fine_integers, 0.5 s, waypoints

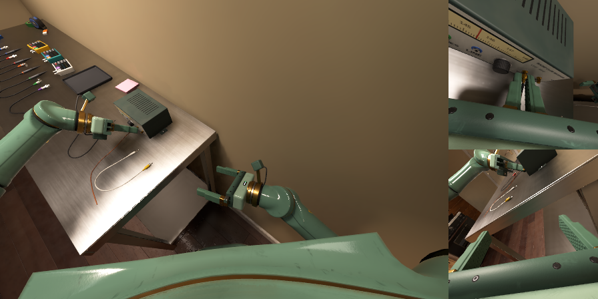R 343 12 873, 46 87 -19, 75 -50 -43, 110. L 559 284 889, 24 -75 -62, -61 -61 50, 8. Head -6 57. Camera 142 -7 1344, 55 -5 -84, -10 -100 0
34342,1221,87269,-18228,-5894,-11331,11000,55892,28439,88857,22234,-6475,6295,778,-999,9879

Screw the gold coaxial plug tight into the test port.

34341,1206,87256,-18229,-5897,-11331,11000,55880,28532,88748,24419,-9693,9526,478,-997,9880
